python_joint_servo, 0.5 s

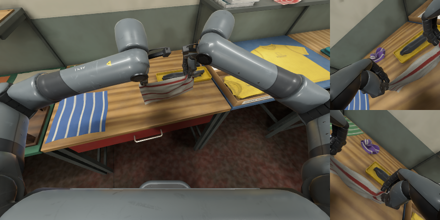R joints 55 55 -44 119 59 -87 51, 564 -106 943, -14 -3 -99, 95 26 -14, 0, tips 16 43 121, 25 60 124, 6 56 123, -14 43 56. L joints 60 53 -52 128 54 -104 91, 513 84 946, -14 -4 -99, -96 -26 14, 0, tips 17 -45 121, 24 -58 125, 6 -50 121, -14 -43 56. Torso joints 561. Base. Head 0 55. Camera 122 0 1305, 57 0 -82, 0 -100 0
right.servo_j([0.952, 0.968, -0.774, 2.078, 1.029, -1.511, 0.882])
right.gripper.move(0.000)
right.move_thumb(0.016, 0.043, 0.121)
right.move_index(0.025, 0.060, 0.124)
right.move_middle(0.006, 0.056, 0.123)
right.move_ring(-0.014, 0.043, 0.056)
left.servo_j([1.050, 0.925, -0.911, 2.236, 0.946, -1.821, 1.588])
left.gripper.move(0.000)
left.move_thumb(0.017, -0.045, 0.121)
left.move_index(0.024, -0.058, 0.125)
left.move_middle(0.006, -0.050, 0.121)
left.move_ring(-0.014, -0.043, 0.056)
torso.move(0.561)
base.move(0.000, 0.000, 0.000)
head.move(-0.001, 0.959)

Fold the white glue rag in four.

right.servo_j([0.802, 1.193, -0.618, 2.178, 1.199, -1.495, 0.768])
right.move_thumb(0.019, 0.053, 0.117)
right.move_index(0.024, 0.053, 0.121)
right.move_middle(0.006, 0.051, 0.121)
right.move_ring(-0.013, 0.042, 0.057)
left.servo_j([1.321, 0.813, -1.121, 2.186, 1.140, -1.774, 1.815])
left.move_thumb(0.019, -0.056, 0.116)
left.move_index(0.023, -0.047, 0.120)
left.move_middle(0.006, -0.048, 0.120)
left.move_ring(-0.013, -0.042, 0.057)
